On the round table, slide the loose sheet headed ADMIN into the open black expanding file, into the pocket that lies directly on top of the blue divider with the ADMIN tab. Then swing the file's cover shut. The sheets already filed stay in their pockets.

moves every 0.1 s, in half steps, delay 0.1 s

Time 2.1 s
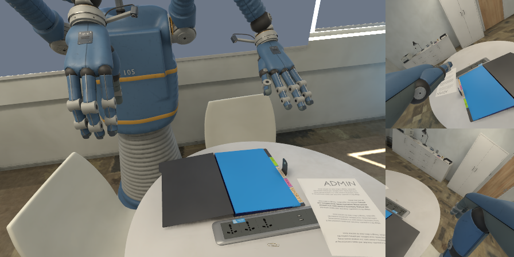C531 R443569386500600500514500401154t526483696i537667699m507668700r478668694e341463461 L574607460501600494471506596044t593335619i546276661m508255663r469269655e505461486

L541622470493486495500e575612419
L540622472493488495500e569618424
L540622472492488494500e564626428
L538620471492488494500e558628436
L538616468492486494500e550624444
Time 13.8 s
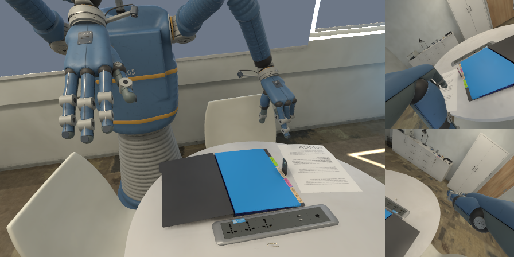C531 R443569386500600500514500401047t592664620i547729654m508745663r469731656e341464461 L585640471503599488468512594109t527518696i526336699m510430620r482435607e529496469

hold
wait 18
R506506516498498499500 L497496500t500494502i500503501
R517518532500494497500 L498498496t500483502i500511501
R535538554498488496500 L496500492500502500500t500483502i500513501
R549554572497484493500 L497502488t500488500i500511500
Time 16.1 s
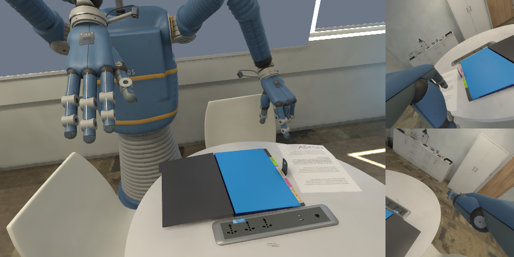C531 R445571389501600500516500401046t592665619i547729654m508745663r469731655e341463462 L585640470503599488468512594092t527506699i527345700m510430620r482435607e529496469

R558566588497480493500 L495502487500504500500t500491499i500510499
R562570596497478493500 L494500484t500490500i500511500
R563570597497478493500 L494500484t500488500i500511500
R565572598499478492500 L496500482498502499500t500489500i500513500
R565572598499478492500 L496502482t500490500i500511500
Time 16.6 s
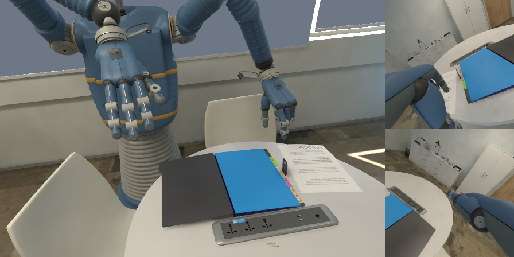C531 R458585407505600497530496405046t592665619i547729654m508745663r469731655e350464461 L584641467503599489469512594066t527488698i527363700m510430620r482435607e527496468

R563574597500478493500 L496502482498504499500t500491500i500512499
R565572595499478492500 L493502483t499491500i501512491
R565572595499480492500 L494502484t500491496i502511485
R563572597499480492500e563556464 L494502484500502497500t501491491i503509481
R563572597499478492500 L494500484t502491485i501503491
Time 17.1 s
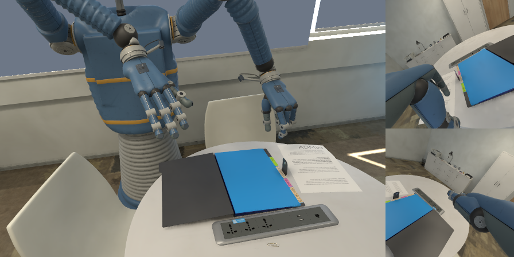C531 R473601427511599496544491411046t592665619i547729654m508745663r469731655e363471458 L584643463503599488471512595040t527473696i529384687m510430620r482435607e526497467

R565572598501478491500 L494500484500504500500t501495489i501502494
R565574595501478491500 L493502483500504500500t500499496
R565574595499478492500 L494502484t501497493
R565572595499478492500 L494502484498502499500t501497497i500501500m500500499r500500499
R563572597499478492500e572586478 L494500484498502499500t500496499i500503500m501500495r500500496
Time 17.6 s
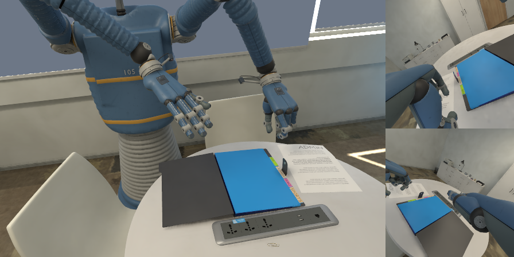C531 R488617447517599497558487419046t592665619i547729654m508745663r469731655e378485452 L583644459503599488473512596030t529464681i530388678m510430620r482435607e524498466

R565572595499478492500e571594480 L494500484498504499500t500498496i500501500m500500499r499500500
R565572595499478492500 L496500482t500499496i500499500m500500501r500500501
R566572594497478490500 L496502482t501500497
R565572595497478490500 L496502482500502500500e494516491
R565572595497478490500 L494502484t500500499
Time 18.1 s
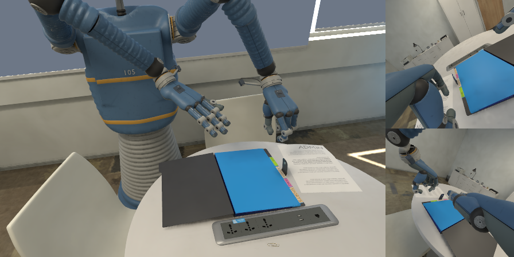C531 R503633467522597498569483430046t592665619i547729654m508745663r469731655e394503450 L583645455503599488475513596028t529462677i530388678m510430619r482435606e523499465

R565572595497480490500 L494502484498504499500
R564572593497480490500e566604511 L494502484
R562572589499480492500e542636493 L494502484498504499500
R561570583499480492500e520662482 L494502484
R551564566499484492500e504666481 L493500483500502500500e501512496
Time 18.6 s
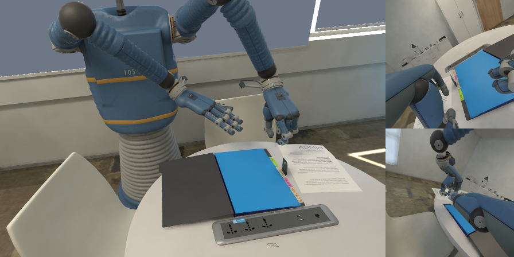C531 R517649488527596500578478442046t592665619i547729654m508745663r469731655e407526451 L582646451503599487478513597028t529462676i530388678m510430619r482435606e521500464

R544560549e498652489 L493502483500502500500e499514494
R535556527499496494500e493632495 L494500484
R531552512e493612500 L494502484498504499500
R527550504e492600504 L494504484
R523550502e491592506 L494508484
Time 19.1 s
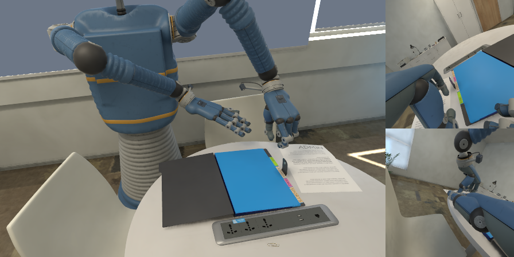C531 R527661496530595501581475447046t592665619i547729654m508745663r469731655e408552451 L581647447503599487479514597028t529462676i530388678m510430619r482435606e520501463

R522546501e491586509 L493512485
R520544500e495576511 L494514488
R517536500e495564511 L493520490
R511528498e496548509 L494520488
R506514499e495532507 L494520488
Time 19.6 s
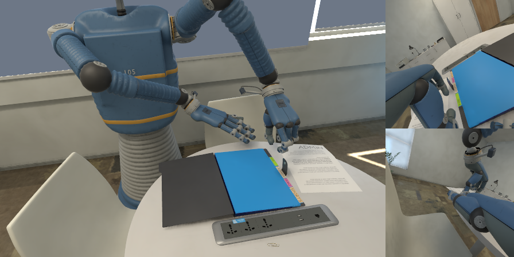C531 R532671497530595502581475447046t592665619i547729654m508745663r469731655e407567453 L580651444503599487480514597028t529462676i530388678m510430619r482435606e519505461

Re498516503 L494520488
L493520490
L494520491
L496514492
L495510494
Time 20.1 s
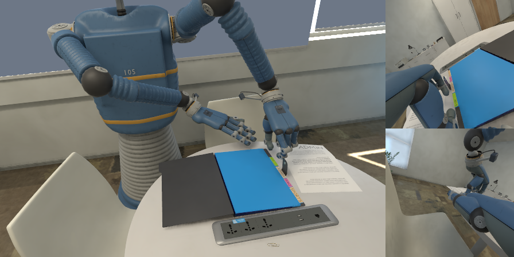C531 R533672497531595501581475447046t592665619i547729654m508745663r469731655e406569453 L579657441503599487480514597028t529462676i530388678m510430619r482435606e520509460

hold
hold
L499496502
hold
hold
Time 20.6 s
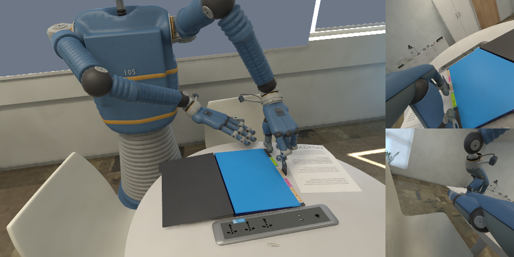C531 R533673497531595501581475447046t592665619i547729654m508745663r469731655e406569453 L579658440503599487480514597028t529462676i530388678m510430619r482435606e519509460

hold
hold
R496494502
hold
hold
hold
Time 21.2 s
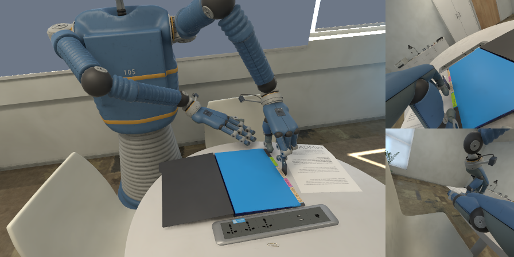C531 R533672497531595501581475447046t592665619i547729654m508745663r469731655e406568453 L579658440503599487480514597028t529462676i530388678m510430619r482435606e520509460

R499496502
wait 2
L496500499
L496504499
L496506499
L497506500
L497506500
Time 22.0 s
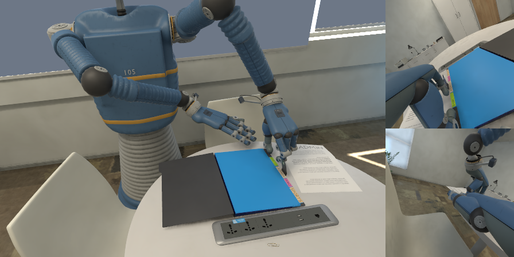C531 R533672497531595501581475447046t592665619i547729654m508745663r469731655e406568453 L579659440503599487480514597028t529462676i530388678m510430619r482435606e520510459

L497504500
L497504500
L499502502
L499502502
L499500502
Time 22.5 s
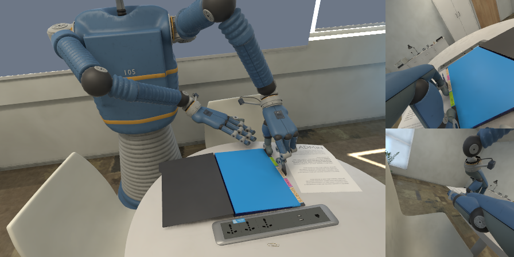C531 R533672497531595501581475447046t592665619i547729654m508745663r469731655e406568453 L579661440503599487480514597028t529462676i530388678m510430619r482435606e520512459

L497500500
L497502500t500499500
L497504500
L499496502t501498500
hold
hold
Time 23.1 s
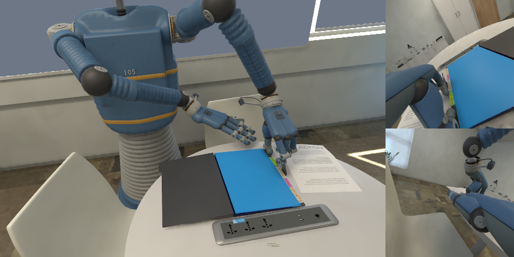C531 R533672497531595501581475447046t592665619i547729654m508745663r469731655e406568453 L579661440503599487480513597026t530461675i530388678m510430619r482435606e520512459

hold
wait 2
Lt500502501
L496496499t500501500
L496494495499500502500
L496494492
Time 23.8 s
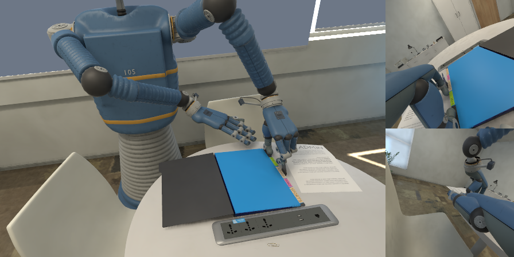C531 R533672497531595501581475447046t592665619i547729654m508745663r469731655e406568453 L579661440503599487480514597026t530461676i530388678m510430619r482435606e520512459

L498494489
L499496487t500501501
L499496487
L500496490t500501500
L499496492
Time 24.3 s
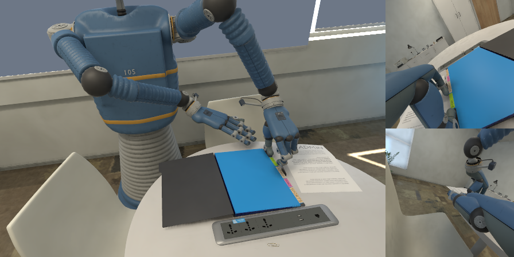C531 R533672497531595501581475447046t592665619i547729654m508745663r469731655e406568453 L579661437502599486480514597027t530462676i530388678m510430619r482435606e520511459

L500496493
L499496494
L498496496t500499500
L498496496t499500500
L498494496
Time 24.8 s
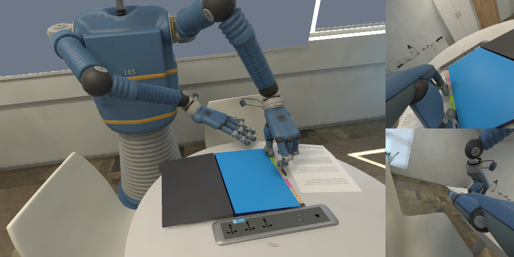C531 R533672497531595501581475447046t592665619i547729654m508745663r469731655e406568453 L579661435502599486480514597027t530462676i530388678m510430619r482435606e520512459

L498490499t500499500
L497488500
L498484503t501500500
L498482503t501500500
L498482503
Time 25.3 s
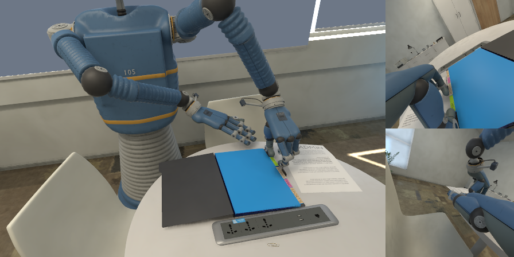C531 R533672497531595501581475447046t592665619i547729654m508745663r469731655e406568453 L579660435502599486480514597027t530461676i530388678m510430619r482435606e519510459

L496482502t500501500
L496482502
L496480502
L496480502
L496482502
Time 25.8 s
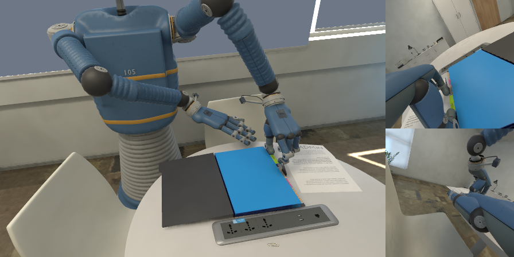C531 R533672497531595501581475447046t592665619i547729654m508745663r469731655e406568453 L579656435502599486480514597028t530462676i530388678m510430619r482435606e518507460

L497482500
L497482500
L497482500
L498484503
hold
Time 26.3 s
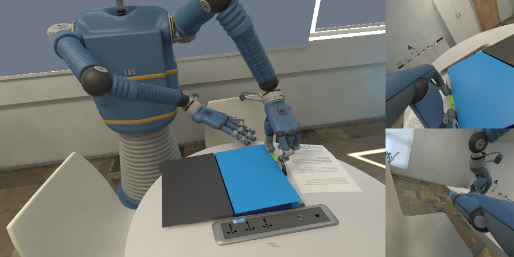C531 R533672497531595501581475447046t592665619i547729654m508745663r469731655e406568453 L579653435502599486480514597028t530462676i530388678m510430619r482435606e518504461

hold
L497496500
hold
Lt500499500
Lt500498500
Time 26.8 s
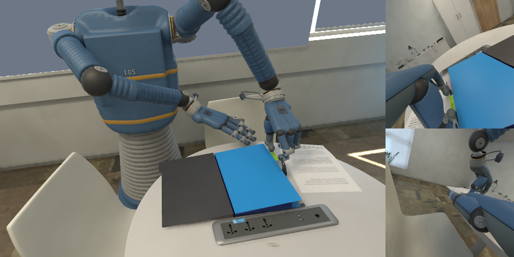C531 R533672497531595501581475447046t592665619i547729654m508745663r469731655e406568453 L579653435502599486480514597028t530463676i530388678m510430619r482435606e518504461

hold
R500498497
R500498493e496508499
R501498488e490514497
R500498486e488516496
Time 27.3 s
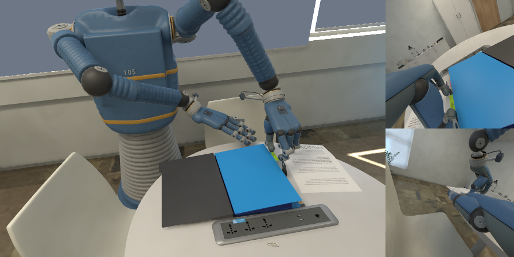C531 R533672496531595501581475447046t592665619i547729654m508745663r469731655e406569453 L579653435502599486480514597027t530461676i530388678m510430619r482435606e518504461

R500498486e488516496
R500498486e485522497 L499496502
R501498488e484528498
R500496490e484528498
R499498492e484526498 Lt499500500
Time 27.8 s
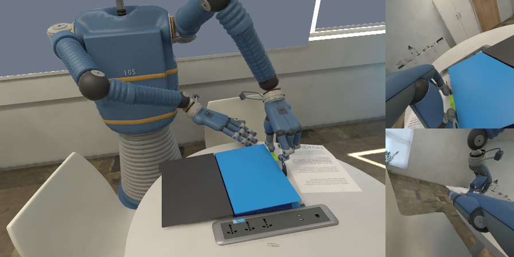C531 R534672493530595501581475447046t592665619i547729654m508745663r469731655e402573452 L579653435502599486480514597027t530461676i530388678m510430619r482435606e518504461

R497496493e483530500 Lt500501500
R499496494e484530501 Lt500501500
R498496496e483534503
R498498496e486528502
R498498496e485532504
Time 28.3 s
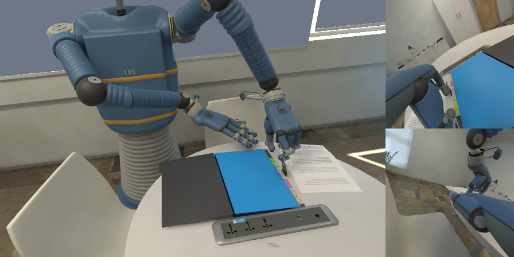C531 R534672491530595501581475447046t592665619i547729654m508745663r469731655e399579452 L579653435502599486480514597027t529462676i530388678m510430619r482435606e518504461

R499498494e488524503
R499498494e493516503
Re496510502
R500496497
R498496496
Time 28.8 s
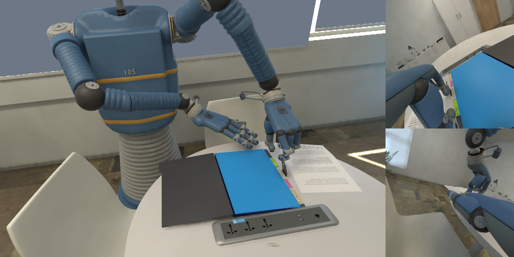C531 R534673490530595501581475447046t592665619i547729654m508745663r469731655e397582452 L579653435502599486480514597027t529462676i530388678m510430619r482435606e518504461

R499496494
hold
hold
hold
R497496505 L498500506
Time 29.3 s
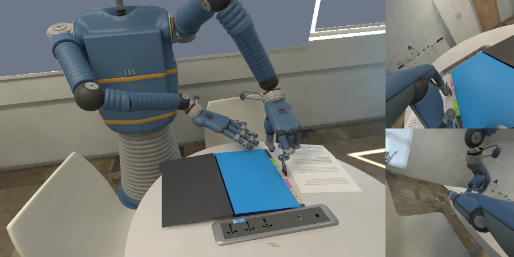C531 R534673489531595501581475447046t592665619i547729654m508745663r469731655e396582452 L579653435502599486480514597027t529462676i530388678m510430619r482435606e518504461

R496496512 L497504510
R496496519e506512509 L498510516
R496496527e503524512 L500514517501502498500
R497496525e500532514 L500518514
R496498522e497534515 L500520510
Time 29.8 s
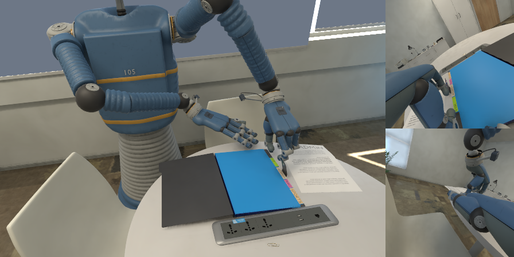C531 R534672493531595501581475447046t592665619i547729654m508745663r469731655e396585453 L579656437503599487481514597027t529462676i530388678m510430619r482435606e519507460

Re499524512 L499518504
R497498508500500500500 L500512503
L499506502
hold
hold
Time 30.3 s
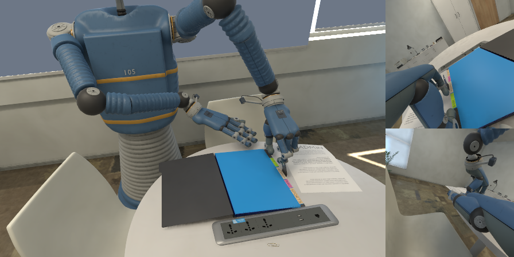C531 R533673494531595501581475447046t592665619i547729654m508745663r469731655e396588454 L579659438503599487481513597027t529462676i530388678m510430619r482435606e520509460

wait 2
L497498500
L497502500497500500500
L497504500
L498504503
L498502503e499516494
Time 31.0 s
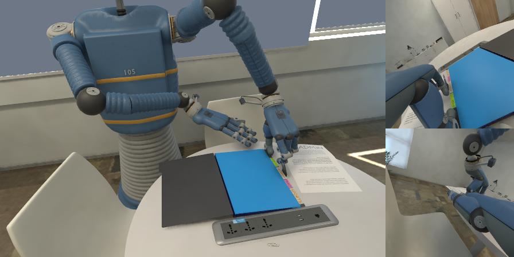C531 R533672494531595501581475447046t592665619i547729654m508745663r469731655e395588454 L579660438503599486481514597027t529462676i530388678m510430619r482435606e521511460

L498502503
L497502500
L497502500
L497502500
L499502502
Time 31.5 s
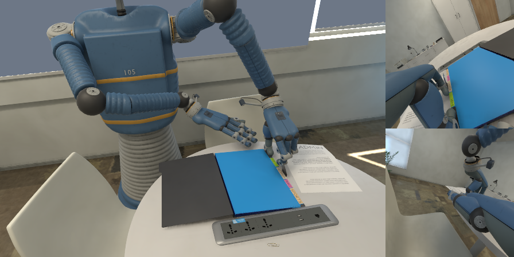C531 R533672494531595501581475447046t592665619i547729654m508745663r469731655e395588454 L579661438502599486481514597027t529462676i530388678m510430619r482435606e521512459

L499496502t500499500
hold
hold
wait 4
L500496497
L500496493501500498500
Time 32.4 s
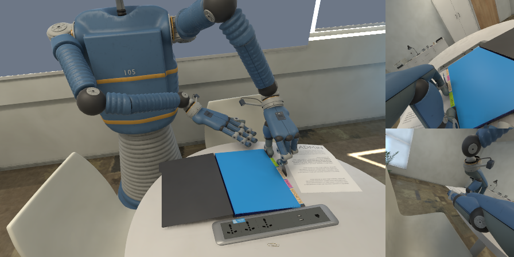C531 R533672494531595501581475447046t592665619i547729654m508745663r469731655e395588454 L579661438502599486481514597026t530461676i530388678m510430619r482435606e521512459

L500496490
L498496489
L498494489
L499494492
L499496494t500501500
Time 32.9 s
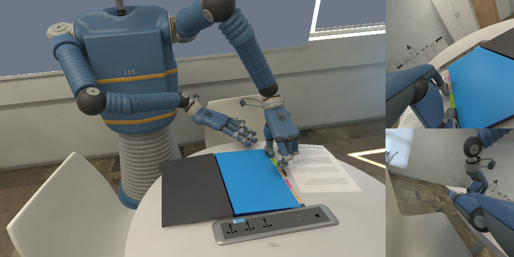C531 R533673494531595501581475447046t592665619i547729654m508745663r469731655e396588454 L579661435503599486481514597026t530461676i530388678m510430619r482435606e520512459

L498496496
L498496496
L498496496
L498496496
Lt500499500
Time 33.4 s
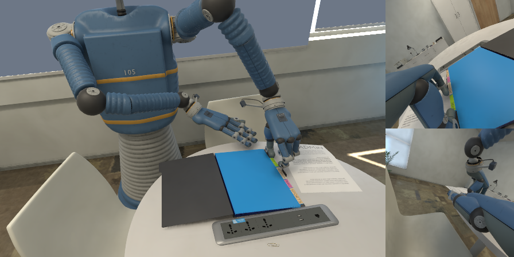C531 R533672494531595501581475447046t592665619i547729654m508745663r469731655e396588454 L580661434503599486481514597028t529462676i530388678m510430619r482435606e519512459

L498496496
L498496496
L499496502
Lt501497500
hold
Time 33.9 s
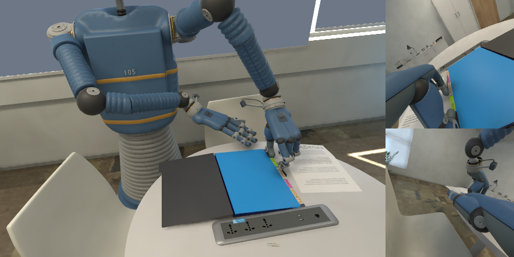C531 R533672494531595501581475447046t592665619i547729654m508745663r469731655e396588454 L580661434503599487481514597028t529463676i530388678m510430619r482435606e519512459

hold
hold
hold
L497494500
L497490500t500497500
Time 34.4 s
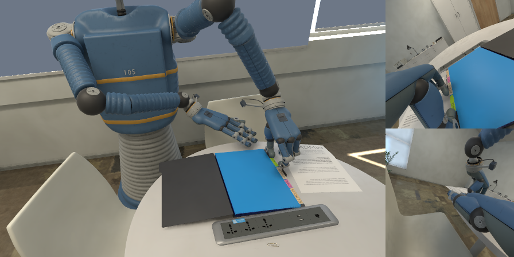C531 R533672494531595501581475447046t592665619i547729654m508745663r469731655e395588454 L580661434503599487481514597027t530462676i530388678m510430619r482435606e519511459

L497482500
L496478502
L494472501t500498500
L494472501
L496470499
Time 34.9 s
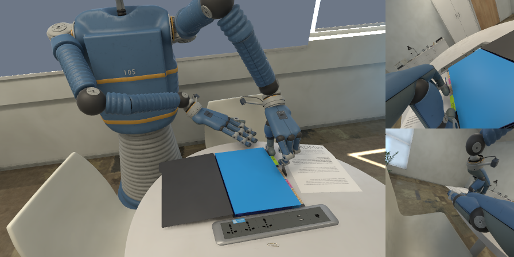C531 R533672494531595501581475447046t592665619i547729654m508745663r469731655e396588454 L579657434503599486481514597026t529461676i530388678m510430619r482435606e518508460

L497472500t501499500
L497476500t501499500
L497480500
Lt501499499
Lt501498499
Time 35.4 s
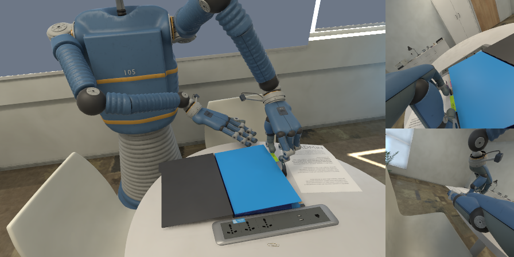C531 R533672494531595501581475447046t592665619i547729654m508745663r469731655e396588454 L579653434503599486481514597027t529461677i530388678m510430619r482435606e517504461

hold
Lt501497499
hold
Lt501496499
R497498498
R497498493
R498498489 Lt502495499
R498498489
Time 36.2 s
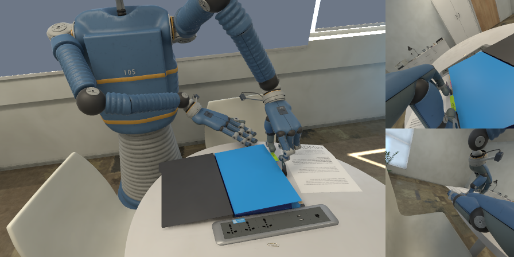C531 R533673493530595501581475447046t592665619i547729654m508745663r469731655e395588454 L579653434504599486481514597026t529461677i530388678m510430619r482435606e517504461

R499498492
R499496494 Lt502495499
R499496494
hold
R498498496
